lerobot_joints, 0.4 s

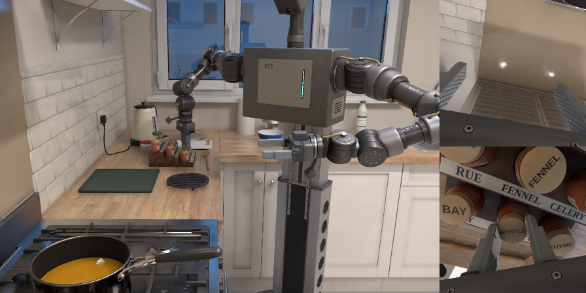R joints 81 136 -120 125 -56 -14 -86, 10 -581 989, 0 0 -100, -36 -93 0, 33. L joints 68 62 -100 124 20 -6 65, 531 155 1209, 60 -80 -3, 80 60 0, 109. Torso joints 898. Base. Camera 1454 673 1496, -78 -57 -26, -59 81 1
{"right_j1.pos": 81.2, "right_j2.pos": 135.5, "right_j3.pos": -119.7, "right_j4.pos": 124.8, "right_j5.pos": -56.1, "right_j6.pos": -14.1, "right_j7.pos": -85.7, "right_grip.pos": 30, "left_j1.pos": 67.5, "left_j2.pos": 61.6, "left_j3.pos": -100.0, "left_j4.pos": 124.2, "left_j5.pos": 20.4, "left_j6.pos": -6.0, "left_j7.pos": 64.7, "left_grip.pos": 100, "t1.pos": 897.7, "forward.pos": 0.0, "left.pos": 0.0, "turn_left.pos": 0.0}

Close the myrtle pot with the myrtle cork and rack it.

{"right_j1.pos": 81.9, "right_j2.pos": 135.3, "right_j3.pos": -120.9, "right_j4.pos": 124.2, "right_j5.pos": -55.5, "right_j6.pos": -14.6, "right_j7.pos": -86.2, "right_grip.pos": 18, "left_j1.pos": 67.5, "left_j2.pos": 61.6, "left_j3.pos": -100.0, "left_j4.pos": 124.2, "left_j5.pos": 20.5, "left_j6.pos": -6.0, "left_j7.pos": 64.7, "left_grip.pos": 100, "t1.pos": 897.7, "forward.pos": 0.0, "left.pos": 0.0, "turn_left.pos": 0.0}
